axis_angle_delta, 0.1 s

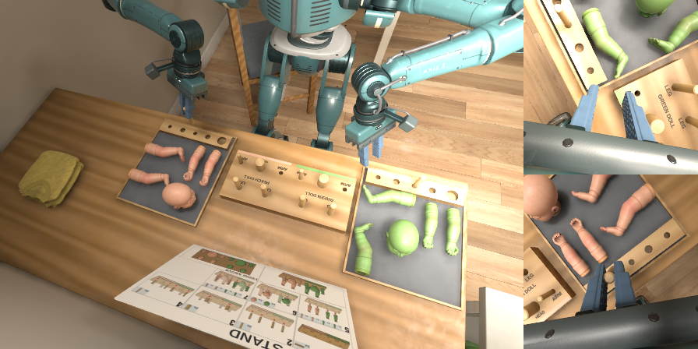R 447 -227 168, 34 -18 -92, -46 -89 1, 11. L 437 281 138, 23 29 -93, 79 -61 0, 32. Base. Camera 832 176 755, -39 -21 -90, -32 95 -8

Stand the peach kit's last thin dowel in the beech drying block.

right position: 0.9 5.3 0.9; rotation: 0.05 0.05 1.00 7.5; gripper: 0.0
left position: -1.2 4.8 0.7; rotation: 0.00 0.00 1.00 3.0
